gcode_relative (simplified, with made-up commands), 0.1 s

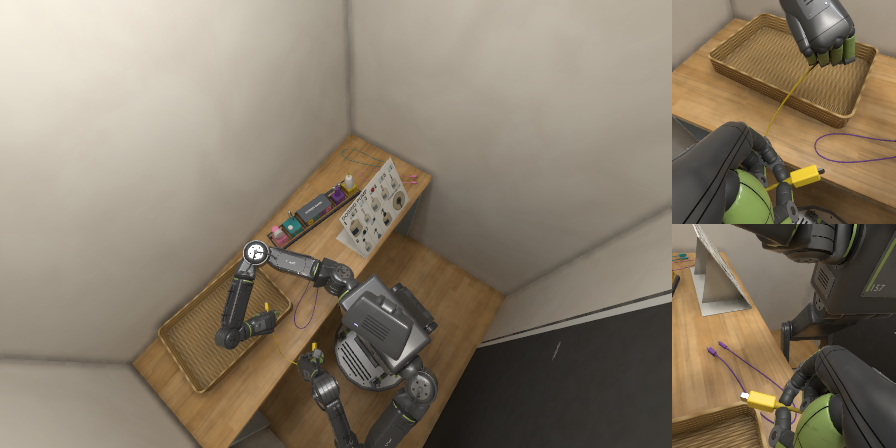R 328 -313 238, -18 -40 -90, -88 48 -4, 0, tips 18 37 106, 19 51 107, 7 45 63, -10 42 56, -22 42 51. L 267 -80 242, -49 -30 -82, -79 55 27, 0, tips 17 -38 105, 19 -52 107, 7 -45 63, -10 -42 56, -22 -42 51. Base. Camera 185 79 1449, -22 -40 -89, -80 60 -7

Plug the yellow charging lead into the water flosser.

T1 G91 G1 X0.0 Y0.0 Z0.0 A0.0 B0.0 C0.0 S0.1
T2 G91 G1 X0.0 Y0.4 Z0.0
M100 (base) 0.0 -0.2 -0.1
